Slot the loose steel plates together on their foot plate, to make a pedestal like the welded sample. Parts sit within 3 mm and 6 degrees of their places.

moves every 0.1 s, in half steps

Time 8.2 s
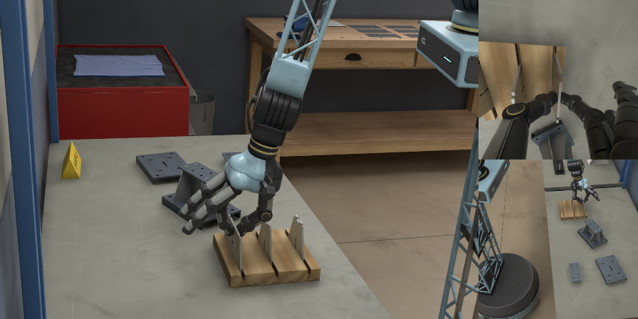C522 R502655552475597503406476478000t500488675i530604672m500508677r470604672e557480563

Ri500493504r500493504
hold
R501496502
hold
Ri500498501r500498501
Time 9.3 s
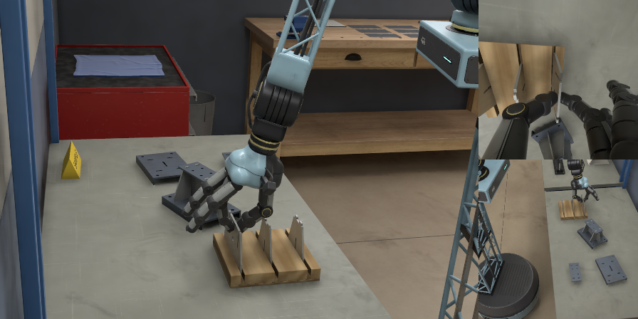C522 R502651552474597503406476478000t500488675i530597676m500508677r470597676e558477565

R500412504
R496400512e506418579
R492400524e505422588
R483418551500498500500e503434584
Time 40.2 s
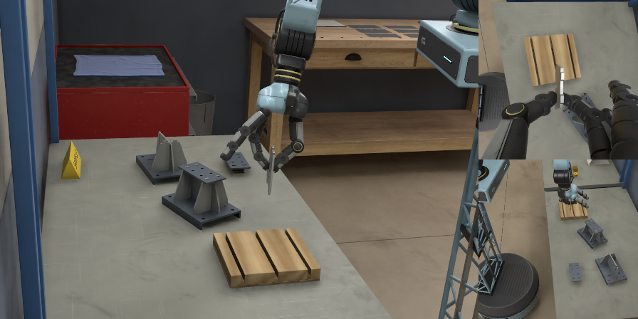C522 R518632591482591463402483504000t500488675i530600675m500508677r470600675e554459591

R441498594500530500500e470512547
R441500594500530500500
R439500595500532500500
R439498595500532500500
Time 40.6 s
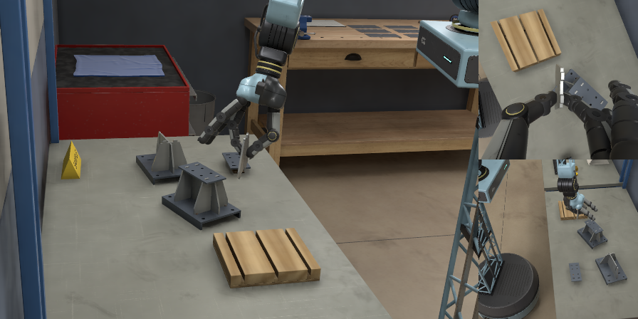C522 R505632611475591468405484527000t500488675i530600675m500508677r470600675e548461602

R439498595500530500500m500461474e475514548
R438500593499530503500
R440500592499532503500
R439498595500532500500
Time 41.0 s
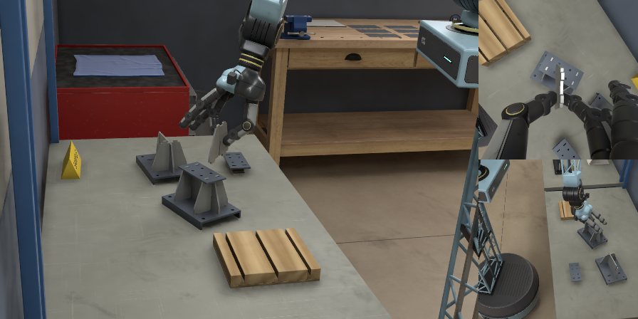C522 R492632631468591473414484548000t500488674i530600675m500508677r470600675e543464613

R439498595500532500500e480516544
R438498593501532502500e480522539
R438500593501532502500e480522539
R438498593501530502500e481522541
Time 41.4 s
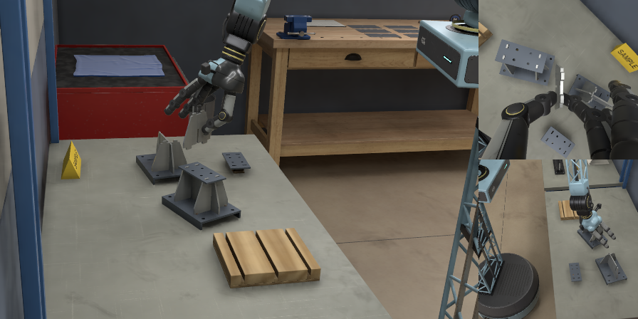C522 R478632652464591481427485567000t500488674i530600675m500508677r470600675e538468622

R438498593501530502500e481524541
R438498593501532502500e482526539
R436498594501532502500e482530537
R438500593500530500500e480534533
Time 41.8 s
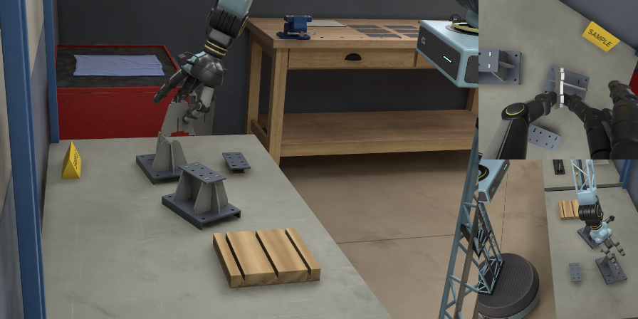C522 R465632672460591489444485581000t500488674i530600675m500508677r470600675e534474631

R443506587501530502500
R449514576501526502500
R464520554501518502500
R481524528501510502500
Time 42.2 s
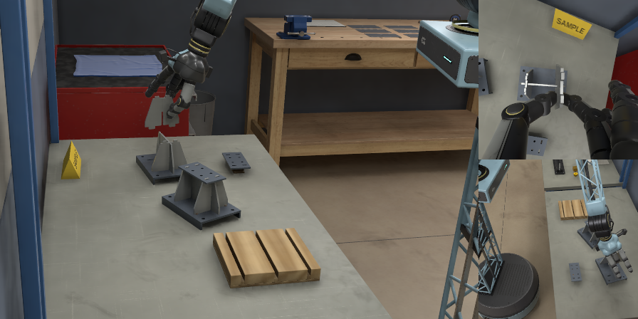C522 R454635688460591496459486590000t500488674i530600675m500508677r470600675e530482637

R493516511
hold
hold
hold
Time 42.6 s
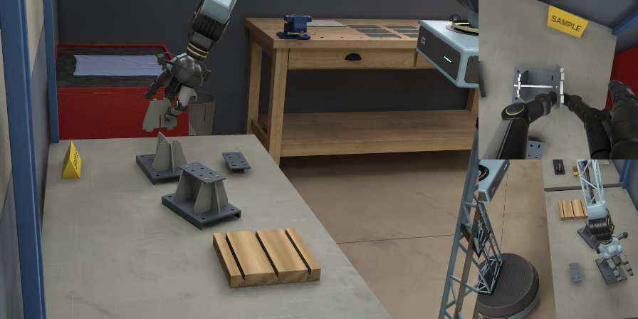C522 R453637690459591497461486591000t500488674i530600675m500508677r470600675e529484638

hold
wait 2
R501498497
hold
hold
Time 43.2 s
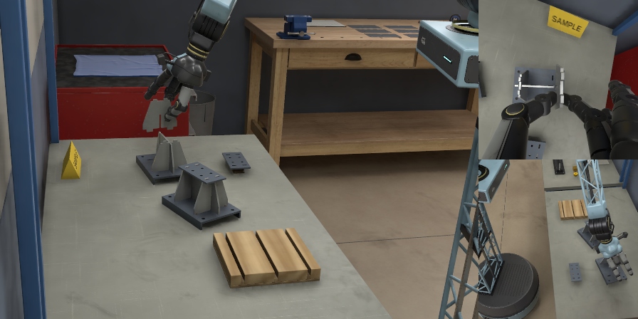C522 R453637689459591497461485591000t500488674i530600675m500508677r470600675e529484637

hold
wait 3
R501498504496502500500
R504498505491504499500
R504506505493504498500
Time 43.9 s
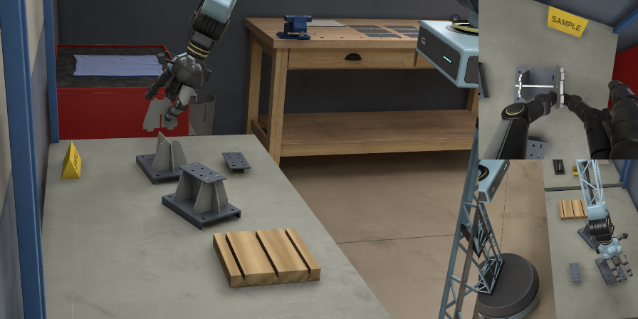C522 R454637690459591494463489592000t500488674i530600675m500508677r470600675e529484639

R500516500
R499526498
R500532500
R503538501
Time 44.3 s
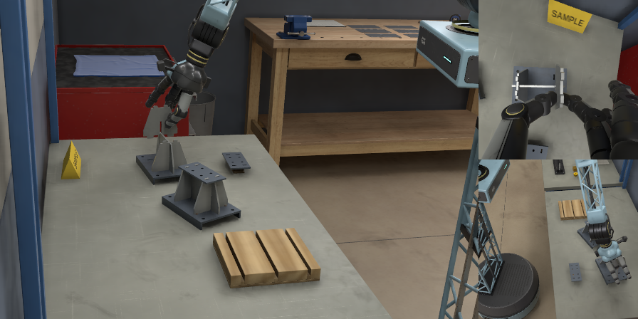C522 R453643690460591494463490592000t500488674i530600675m500508677r470600675e527488640

R502540499
R502536499
R500526500
R500520500
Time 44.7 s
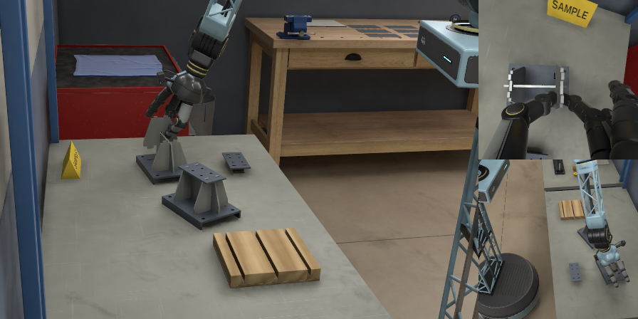C522 R454651690460591494463490592000t500488674i530600675m500508677r470600675e525494642

R502518499
hold
hold
R500498500
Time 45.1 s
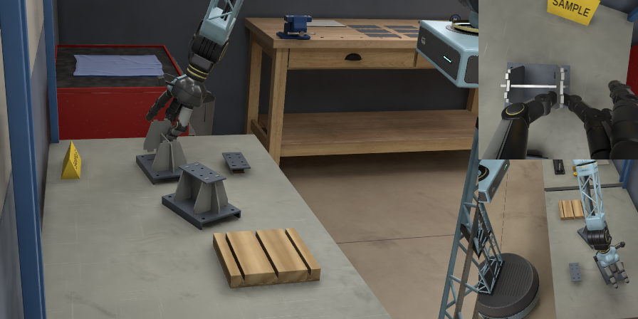C522 R454652690460591494463489592000t500488674i530600675m500508677r470600675e524496643

hold
hold
Rt500527484m500461475
R502504499500502500500
